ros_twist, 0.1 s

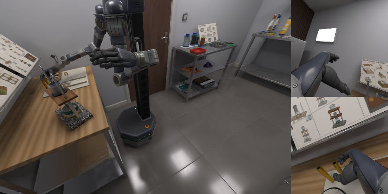R 668 -185 949, 30 81 -50, 94 -35 0, 37, tips 15 21 124, 23 73 125, 6 73 125, -10 40 66, -22 39 60. L 240 476 1221, 92 -28 -26, -38 -63 -68, 96, tips 15 12 123, 21 -106 124, 4 -106 125, -13 -107 122, -28 -104 102. Base. Camera 272 955 1385, -32 -71 -62, -89 45 -5

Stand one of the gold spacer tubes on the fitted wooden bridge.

right_twist: {linear: {x: 0.000, y: 0.000, z: 0.000}, angular: {x: 0.00, y: 0.00, z: 0.00}}
right_gripper: {position: 0.035}
right_thumb: {thumb_x: 0.003, thumb_y: 0.014, thumb_z: 0.001}
right_index: {index_x: 0.000, index_y: -0.020, index_z: 0.000}
right_middle: {middle_x: 0.000, middle_y: -0.014, middle_z: 0.006}
right_ring: {ring_x: 0.000, ring_y: 0.000, ring_z: 0.000}
right_little: {little_x: 0.000, little_y: 0.000, little_z: 0.000}
left_twist: {linear: {x: 0.000, y: 0.000, z: 0.000}, angular: {x: 0.00, y: 0.00, z: 0.00}}
left_gripper: {position: 0.096}
left_thumb: {thumb_x: 0.000, thumb_y: 0.000, thumb_z: 0.000}
left_index: {index_x: 0.000, index_y: 0.000, index_z: 0.000}
left_middle: {middle_x: 0.000, middle_y: 0.000, middle_z: 0.000}
left_ring: {ring_x: 0.000, ring_y: 0.000, ring_z: 0.000}
left_little: {little_x: 0.000, little_y: 0.000, little_z: 0.000}
cmd_vel: {linear: {x: 0.000, y: 0.000}, angular: {z: 0.00}}
